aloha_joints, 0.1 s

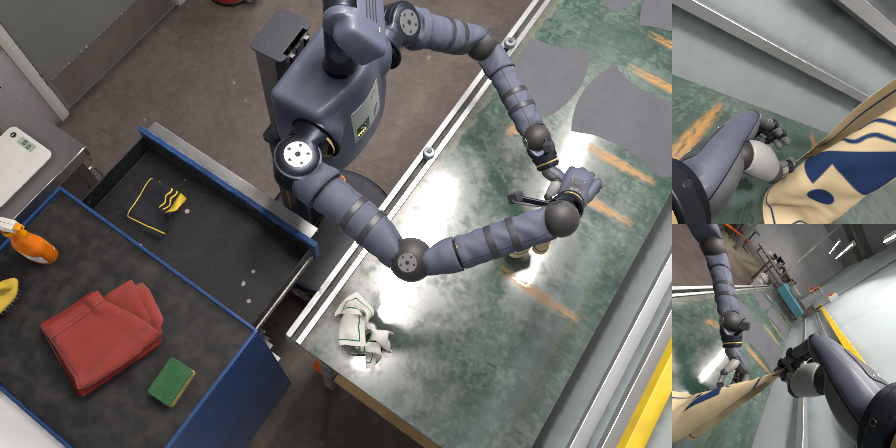R joints 83 13 -58 63 103 -68 -56, 632 61 350, 22 33 -92, -12 94 31, 0, tips 13 54 118, 23 52 124, 3 59 126, -12 51 122, -28 52 109. L joints 43 43 -60 87 51 -14 81, 653 119 111, 22 -86 -46, -97 -25 0, 20, tips 15 -31 124, 21 -66 125, 4 -67 125, -12 -66 122, -28 -68 110. Torso joints 712. Base. Camera 485 -710 1581, -21 32 -92, 86 52 -2
[0.757, 0.752, -1.055, 1.517, 0.888, -0.252, 1.406, 0.21, 0.015, -0.031, 0.124, 0.021, -0.066, 0.125, 0.004, -0.067, 0.125, -0.012, -0.066, 0.122, -0.028, -0.068, 0.110, 1.449, 0.230, -1.004, 1.102, 1.802, -1.191, -0.978, 0.00, 0.013, 0.054, 0.118, 0.023, 0.052, 0.124, 0.003, 0.059, 0.126, -0.012, 0.051, 0.122, -0.028, 0.052, 0.109, 0.712, 0.000, 0.000, 0.000]

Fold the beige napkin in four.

[0.753, 0.744, -1.050, 1.514, 0.882, -0.255, 1.409, 0.20, 0.015, -0.028, 0.124, 0.021, -0.066, 0.126, 0.004, -0.066, 0.125, -0.012, -0.066, 0.122, -0.028, -0.069, 0.110, 1.449, 0.230, -1.004, 1.102, 1.802, -1.190, -0.978, 0.00, 0.021, 0.077, 0.101, 0.019, 0.034, 0.114, 0.005, 0.045, 0.119, -0.012, 0.050, 0.122, -0.028, 0.052, 0.109, 0.712, 0.000, 0.000, 0.000]
